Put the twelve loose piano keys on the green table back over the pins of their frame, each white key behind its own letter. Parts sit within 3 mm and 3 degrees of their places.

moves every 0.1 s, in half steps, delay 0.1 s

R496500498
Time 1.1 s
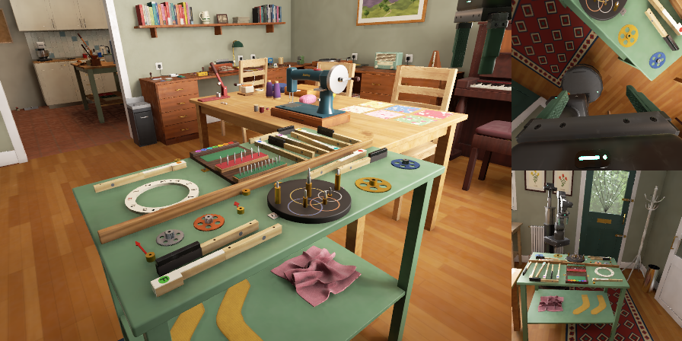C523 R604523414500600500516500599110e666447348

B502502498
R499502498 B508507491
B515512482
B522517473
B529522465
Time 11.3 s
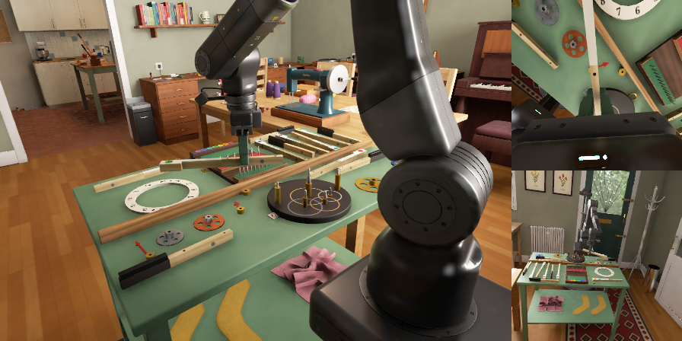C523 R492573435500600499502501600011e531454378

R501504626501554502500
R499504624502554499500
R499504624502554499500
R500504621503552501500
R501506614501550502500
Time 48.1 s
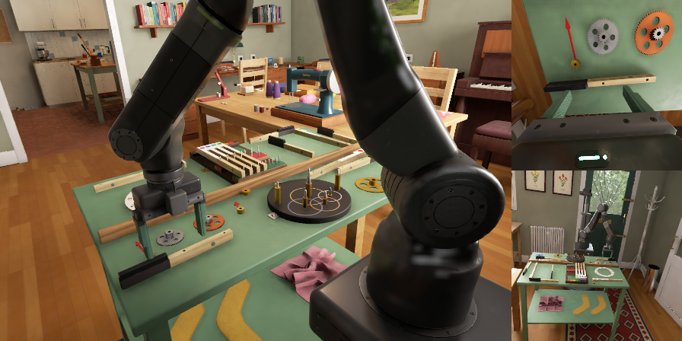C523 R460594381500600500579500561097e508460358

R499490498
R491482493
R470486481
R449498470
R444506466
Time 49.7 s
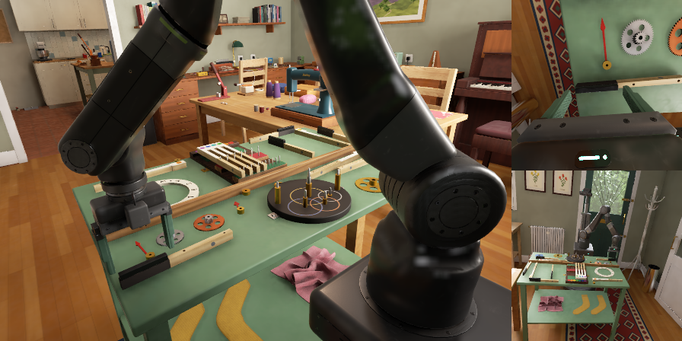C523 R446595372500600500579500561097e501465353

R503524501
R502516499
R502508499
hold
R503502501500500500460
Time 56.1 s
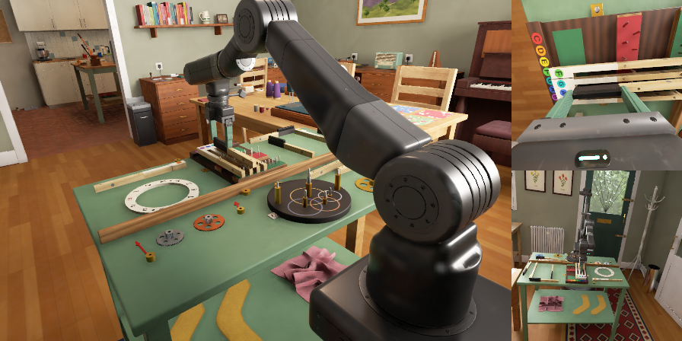C523 R469587510498600503559504419088e507500428

R502524499
R502524499496500498500
R500520500495500496500
R500516500495500496500
R501506497
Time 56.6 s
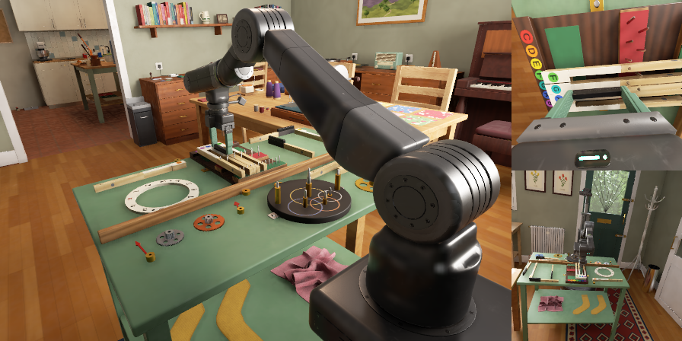C523 R469593511500600501559501419088e506505430

hold
hold
hold
R502500499500500500510
R502500499500500500506
hold
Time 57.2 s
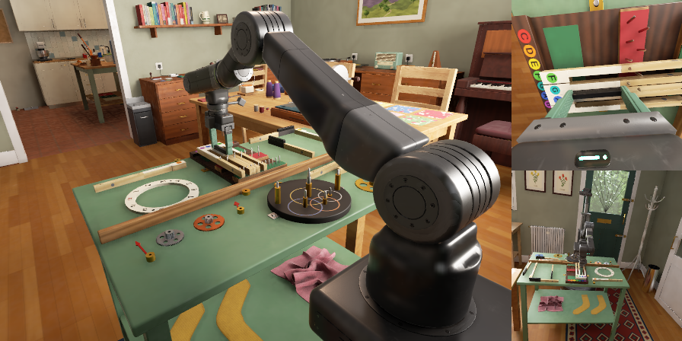C523 R469593511500600500559500419088e505506430

hold
hold
hold
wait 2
R501484497
R503470498
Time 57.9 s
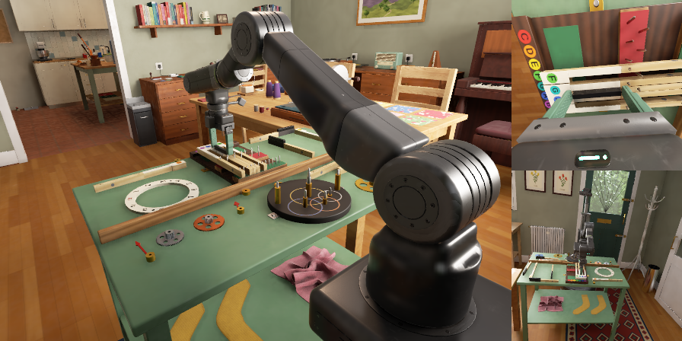C523 R469593511500600500559500419094e505506430

R513468499500504500500
R531476498500510500500
R558486496500520500500
R586496495500530500503
R609500495500538500500
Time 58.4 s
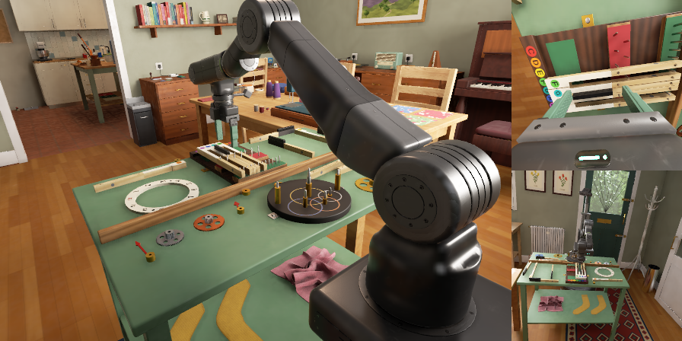C523 R476586510500600500552500415094e510499429

R622500494500542500500
R627500494500544500500
R627500494500544500500
R626500492500544500500
R626500492500544500500
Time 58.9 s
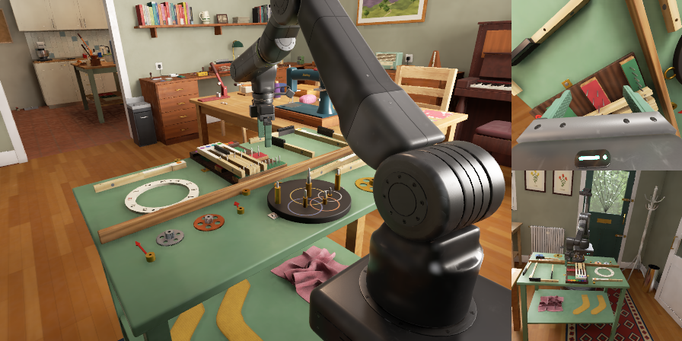C523 R509586510500600500514500401097e527487428

R627500494500544500500
R627500494501544497500
R627500494501544497500
R626500492500544500500
R626500492500544500500
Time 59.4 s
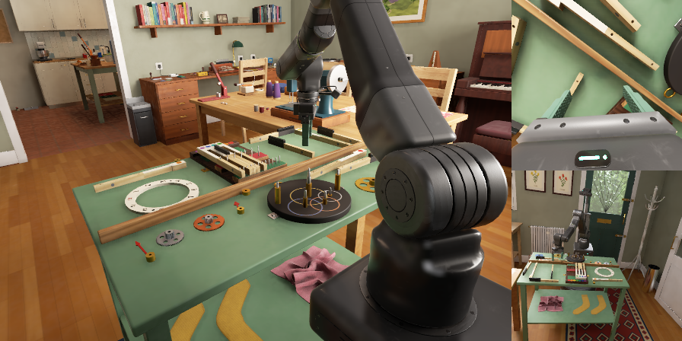C523 R545586508500600500472500404097e545481429

R626502492499544498500
R626502492499544498500
R624500493500544500500
R620500494502542499500
R608504494501538497500
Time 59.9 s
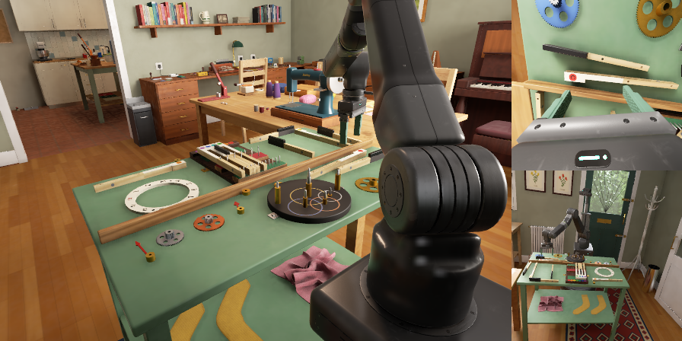C523 R580586507499600500434499425097e563481430

R583512495499528498500
R556518497500520500500
R528524497
R510526497
R502520496
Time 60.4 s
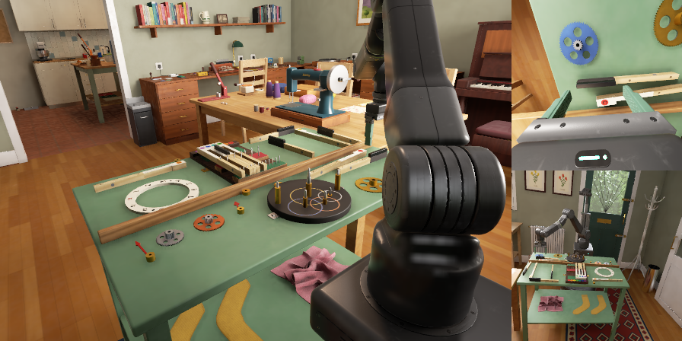C523 R601590507499600500418499443097e573484432

R501514497
R499506498500502500500
R499502498
hold
hold
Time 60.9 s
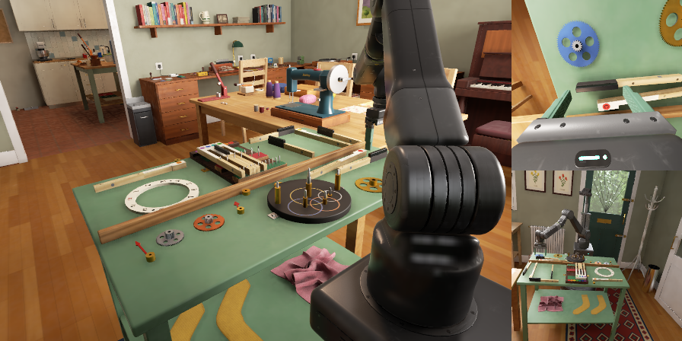C523 R601593507500600500417499444097e573486433

hold
hold
R498500497
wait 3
R499506498
R499512498
R498520497
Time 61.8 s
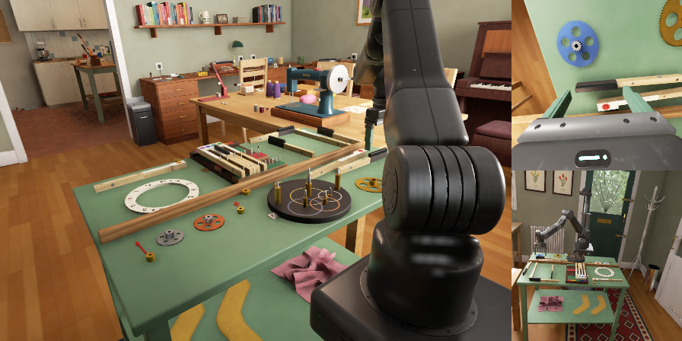C523 R601594507500600500417500444097e573486434

R500526496
R501524497
R501516497
R499508498
R499502498
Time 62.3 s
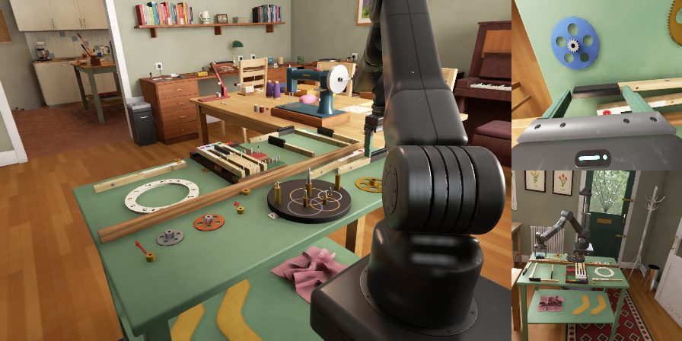C523 R601599506500600500417499444097e574488436

hold
R501500497502500499460
R501500497502500499460
R499500498500500500460
R499500498
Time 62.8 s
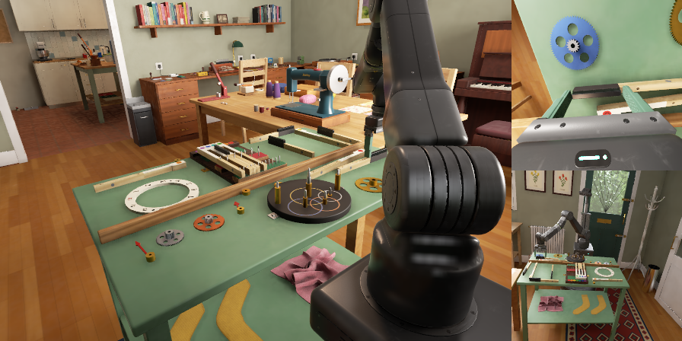C523 R601600506500600500417500444089e573488435

R499500498500500500490
R499500498500500500490
R499500498500498500490
hold
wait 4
R500484496
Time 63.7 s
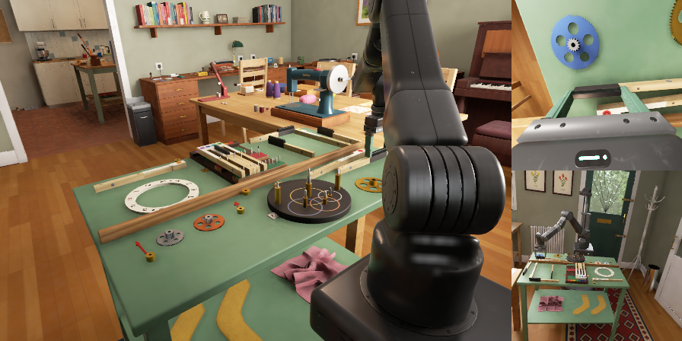C523 R601600507500600500418500443088e573488436

R500464496
R498436497
R495414499
R476406498500492500500
R451408497500484500500
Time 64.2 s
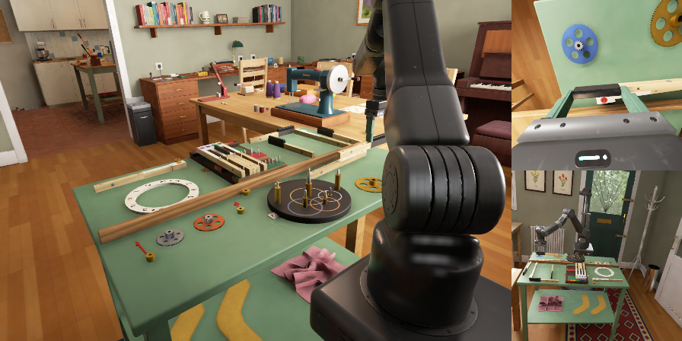C523 R600584506500600500418500442088e572482431

R420424499500474500500
R397446499500466500500
R381474499500460500500
R375492498500458500500
R372500497500458500500
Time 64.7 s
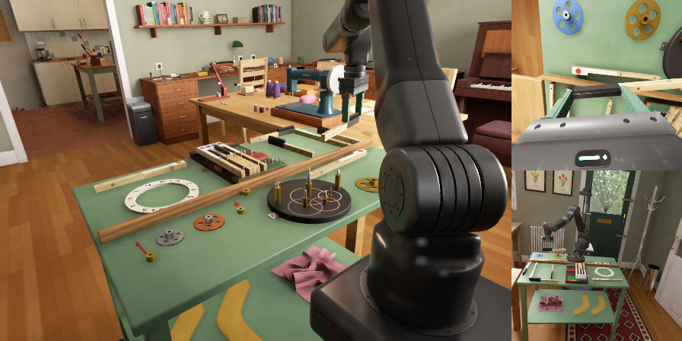C523 R573569507501600500440501420088e560474423

R372500497503458501500
R373500499503458501500
R373500499500458500500
R373502499500458500500
R373502499501458502500
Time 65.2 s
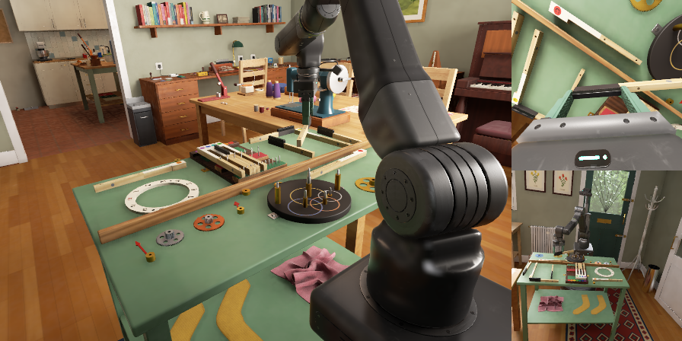C523 R538569507501600502477502403088e544474421

R372500497501458502500
R372500497501458502500
R372500497503458501500
R373500499503458501500
R373500499501458502500
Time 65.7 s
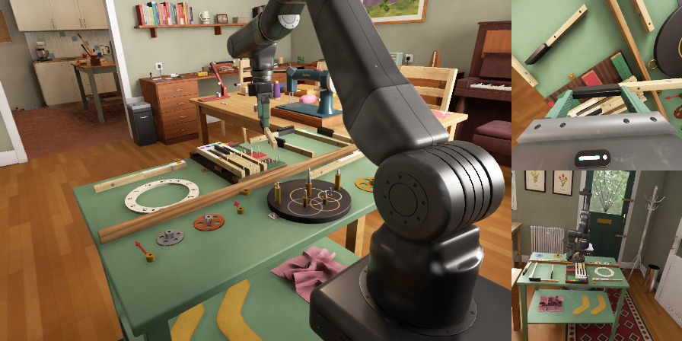C523 R502569506500600503518503402088e528478420

R375500498501458502500
R381504499501460502500
R391510497500464500500
R417524498500472500500
R443538499501480502500
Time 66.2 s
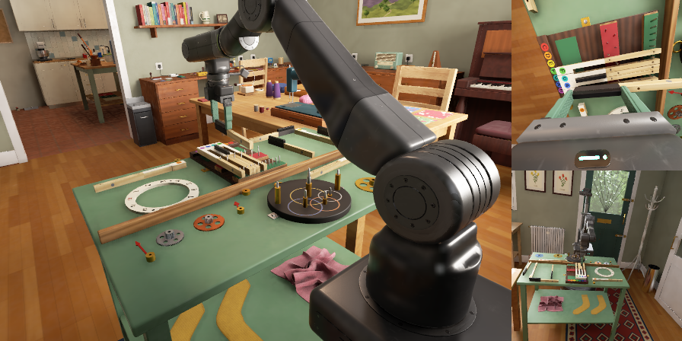C523 R469570506499600503553504415088e510491422

R471550499501490502500
R492554498
R499542498
R502526499
hold
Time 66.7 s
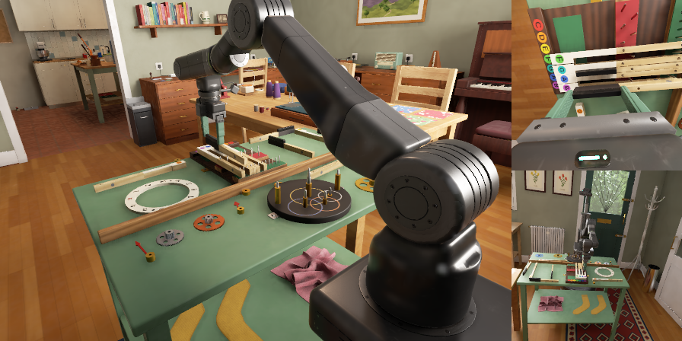C523 R463582506498600504558504419088e505498424

R502504499
hold
R501500497
hold
R502500499
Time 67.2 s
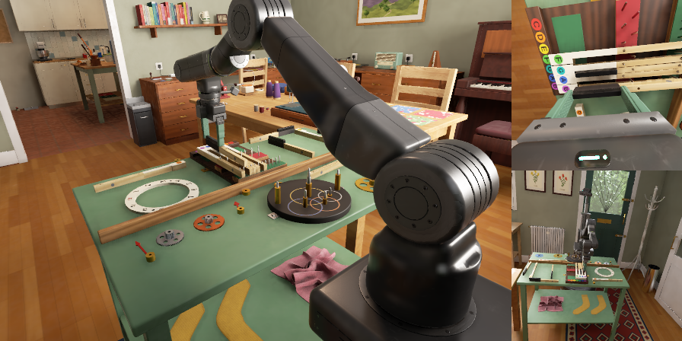C523 R463583506498600504558504419088e505498425

R502502499
R503504498
R503504498
R502504499
hold
hold
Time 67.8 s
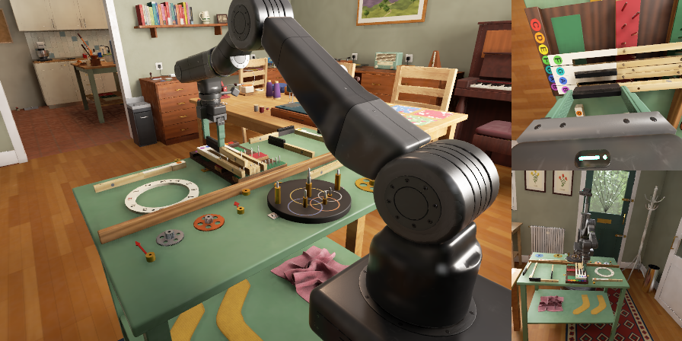C523 R464584506498600504558504419088e505499425

hold
hold
hold
R503502498
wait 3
R502502499
R502506499
R502512499
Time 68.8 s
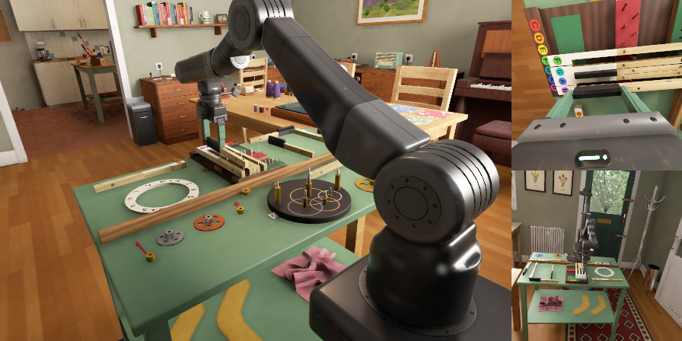C523 R464584506498600504558504419088e505499425

R501518497
R501522497
R501522497
R502522499497500499500
R502520499496500498500
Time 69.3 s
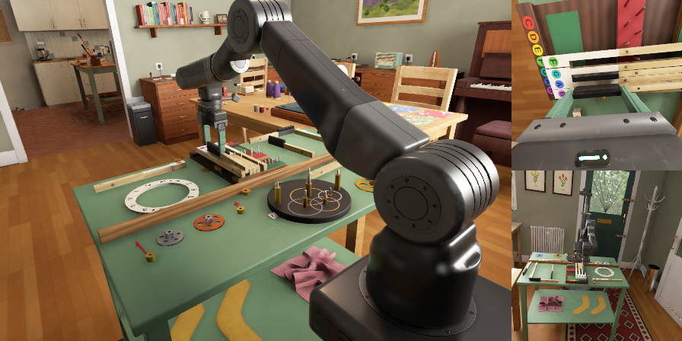C523 R464589507498600504558504419088e504500426

R502518499495500496500
R499512498
R499506498497500499500
hold
R502500499500500500500
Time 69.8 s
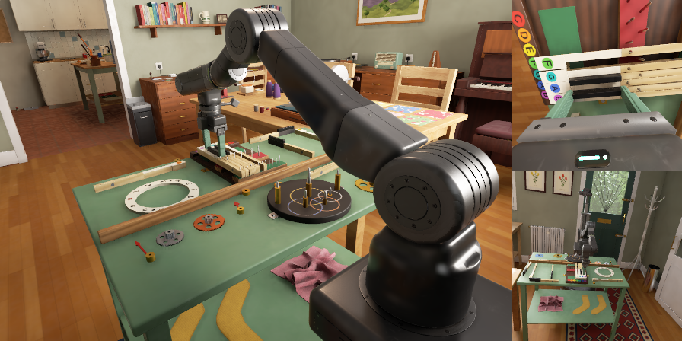C523 R464593507500600500558500419088e503505428

R502500499
R502500499500500500510
R501502497500500500506
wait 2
R502500499
R502500499
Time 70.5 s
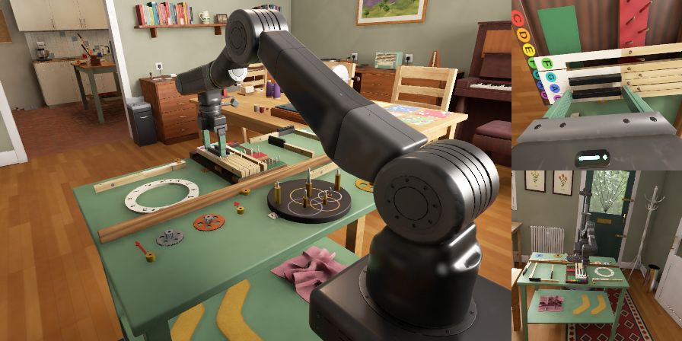C523 R464593507500600500558500419094e503505428

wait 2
R501488497
R501472497
R502448496
R504428495
R512414481
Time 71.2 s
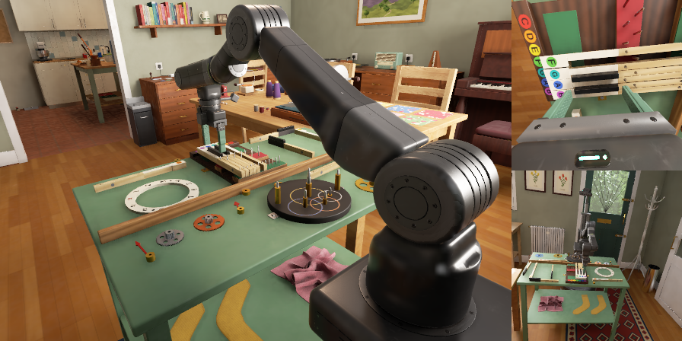C523 R464587506500600500558500419094e504502427

R522412463
R533410446
R542410433
R543416428
R543426428
